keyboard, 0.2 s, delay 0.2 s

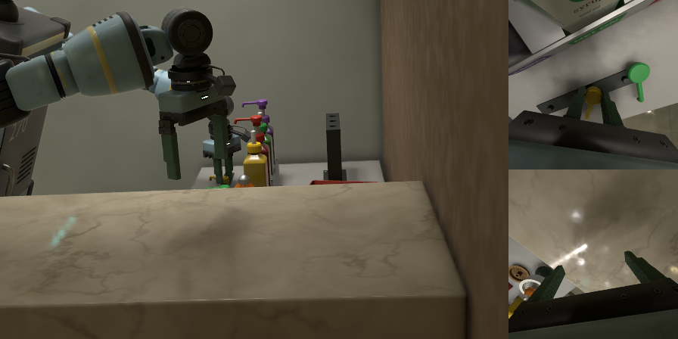R -114 347 1215, 0 100 1, -58 0 -82, 110. L -133 676 2171, -1 100 2, -67 1 -74, 29. Base. Camera 705, -2 29 96, 100 7 0

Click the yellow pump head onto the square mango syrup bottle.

L> a3 r42 s9 q3 x9
